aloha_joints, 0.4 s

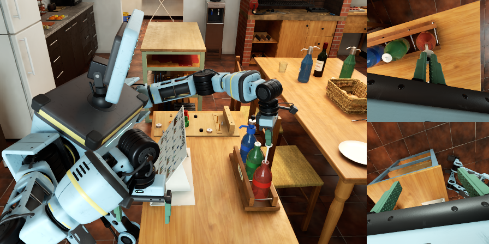R joints 130 57 -72 111 109 -116 -51, 421 -298 359, 0 -1 -100, -94 -34 0, 110. L joints 132 28 -94 58 96 -93 26, 664 253 311, 16 -1 -99, -7 -100 0, 7. Torso joints 415. Base. Camera 699 -749 941, -31 80 -50, 93 37 2
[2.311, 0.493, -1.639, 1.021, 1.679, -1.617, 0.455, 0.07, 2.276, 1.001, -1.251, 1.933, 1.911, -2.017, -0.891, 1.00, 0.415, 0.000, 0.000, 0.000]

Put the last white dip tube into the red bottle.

[2.230, 0.539, -1.698, 1.120, 1.661, -1.488, 0.503, 0.00, 2.278, 1.001, -1.250, 1.933, 1.912, -2.018, -0.891, 1.00, 0.414, 0.000, 0.000, 0.000]
